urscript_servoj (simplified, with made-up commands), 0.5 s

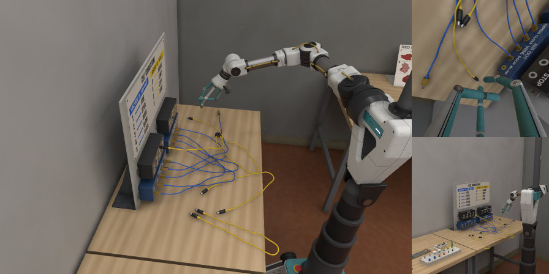R joints 60 88 -74 88 90 -45 0, 552 -698 121, 50 0 -86, 86 -2 50, 35, tips 0 41 169, 13 7 200, -13 8 200. Torso joints 449. Base. Camera 663 789 1052, -7 -79 -61, -100 7 3
servoj([1.0494, 1.5440, -1.2953, 1.5299, 1.5647, -0.7901, 0.0060])
rq_move(204)
set_thumb([0.000, 0.041, 0.169])
set_index([0.013, 0.007, 0.200])
set_middle([-0.013, 0.008, 0.200])
set_torso([0.449])
set_base([0.000, 0.000, 0.0000])

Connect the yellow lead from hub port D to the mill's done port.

servoj([1.1046, 1.3528, -1.3922, 1.1875, 1.6915, -0.7536, -0.2235])
rq_move(205)
set_thumb([0.000, 0.041, 0.170])
set_index([0.013, 0.008, 0.200])
set_torso([0.451])
set_base([0.000, 0.000, 0.0001])
